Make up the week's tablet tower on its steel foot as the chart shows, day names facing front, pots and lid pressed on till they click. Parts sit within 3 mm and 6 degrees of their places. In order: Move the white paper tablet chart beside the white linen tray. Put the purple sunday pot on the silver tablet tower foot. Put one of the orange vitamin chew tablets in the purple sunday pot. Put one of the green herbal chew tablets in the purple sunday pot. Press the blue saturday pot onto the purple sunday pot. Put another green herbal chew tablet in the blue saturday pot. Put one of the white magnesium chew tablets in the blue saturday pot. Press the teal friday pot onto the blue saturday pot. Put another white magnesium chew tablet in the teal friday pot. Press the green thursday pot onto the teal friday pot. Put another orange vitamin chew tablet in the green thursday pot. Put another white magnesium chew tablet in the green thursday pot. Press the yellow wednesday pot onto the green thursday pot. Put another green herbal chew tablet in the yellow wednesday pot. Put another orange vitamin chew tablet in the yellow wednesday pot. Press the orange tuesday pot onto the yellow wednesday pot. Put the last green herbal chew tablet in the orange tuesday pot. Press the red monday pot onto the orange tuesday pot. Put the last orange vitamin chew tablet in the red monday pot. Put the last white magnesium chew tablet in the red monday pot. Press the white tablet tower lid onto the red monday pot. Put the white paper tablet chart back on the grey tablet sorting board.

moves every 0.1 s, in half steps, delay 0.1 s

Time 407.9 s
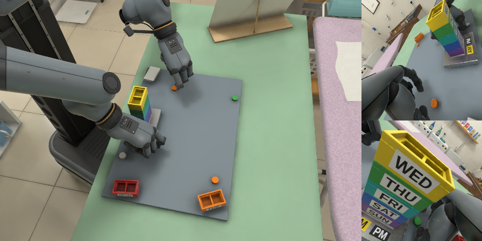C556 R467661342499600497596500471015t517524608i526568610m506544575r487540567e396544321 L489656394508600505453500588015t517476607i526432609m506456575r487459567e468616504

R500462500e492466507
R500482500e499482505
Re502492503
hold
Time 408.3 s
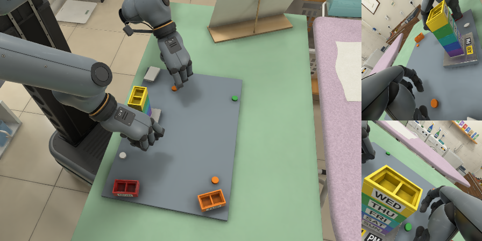C556 R467653342500600500596500471015t517524607i526568609m506544575r487540567e392537322 L488656394508600505453500588015t517476607i526432609m506456575r487459567e468616504

hold
R501516502496500500500
R501534502492500502500
R501550502490500503500
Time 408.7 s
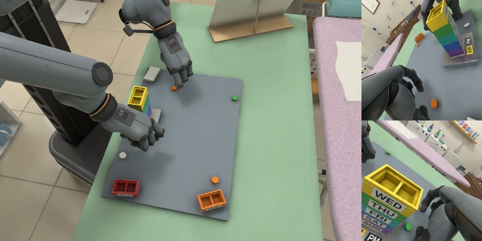C556 R467654342499600499596500471015t518524607i526568609m506544575r487540567e394538322 L488656394508600505453500588015t517476607i526432609m506456575r487459567e468616504

R503556501489500502500
R503544501491500501500
R500528500494500501500
R498518501
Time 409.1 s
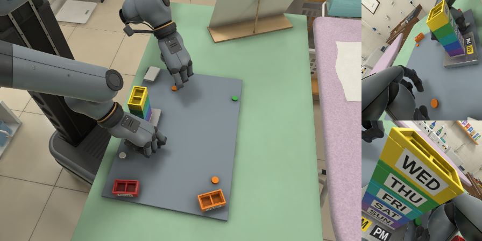C556 R467664342497600492596500471015t518524607i526568609m506544575r487540567e399546322 L489656394508600505453500588015t517476607i526432609m506456575r487459567e468616504

R498514501
R500510500
R498508501t500500501
Ri500501502
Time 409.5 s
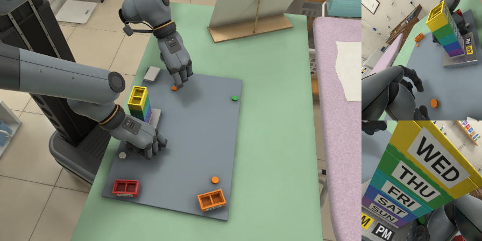C556 R467667342498600491596500471015t518524607i526568608m506544575r487540567e400548322 L488656394508600505453500588015t517476607i526432609m506456575r487459567e468616504

Rt500501501i500499501m500500499r500500499
R497506499t500504500i500497500m500500497r500500497
R497492499506500499500t500505499i499496499
R499474498511500498500m500500497r500500497
R501450497512500497500t500497501i500503501m500500502r500500502
